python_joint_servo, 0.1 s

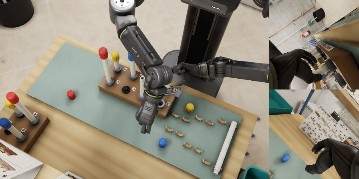R joints 91 9 -94 66 60 -66 62, 660 16 185, 0 0 -100, 100 6 0, 43, tips 13 12 105, 20 67 105, 6 67 105, -8 34 55, -18 33 50. L joints 75 46 -124 126 -66 -37 44, 423 10 111, 91 -38 -18, 38 92 -2, 33, tips 13 -16 105, 21 -62 106, 5 -61 105, -8 -35 51, -18 -33 45. Torso joints 740. Base. Camera 996 155 1155, -40 -23 -89, -45 89 -3
right.servo_j([1.581, 0.160, -1.646, 1.154, 1.050, -1.151, 1.074])
right.gripper.move(0.043)
right.move_thumb(0.013, 0.012, 0.105)
right.move_index(0.020, 0.067, 0.105)
right.move_middle(0.006, 0.067, 0.105)
right.move_ring(-0.008, 0.034, 0.055)
right.move_little(-0.018, 0.033, 0.050)
left.servo_j([1.306, 0.811, -2.164, 2.194, -1.149, -0.641, 0.773])
left.gripper.move(0.033)
left.move_thumb(0.013, -0.016, 0.105)
left.move_index(0.021, -0.062, 0.106)
left.move_middle(0.005, -0.061, 0.105)
left.move_ring(-0.008, -0.035, 0.051)
left.move_little(-0.018, -0.033, 0.045)
torso.move(0.740)
base.move(0.000, 0.000, 0.000)

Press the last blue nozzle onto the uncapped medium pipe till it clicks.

right.servo_j([1.580, 0.159, -1.646, 1.152, 1.050, -1.150, 1.073])
right.move_little(-0.017, 0.033, 0.049)
left.servo_j([1.437, 0.869, -2.201, 2.324, -0.887, -0.611, 0.678])
left.move_thumb(0.013, -0.017, 0.105)
left.move_index(0.020, -0.062, 0.106)
left.move_middle(0.005, -0.060, 0.105)
left.move_ring(-0.008, -0.035, 0.052)
left.move_little(-0.018, -0.034, 0.047)
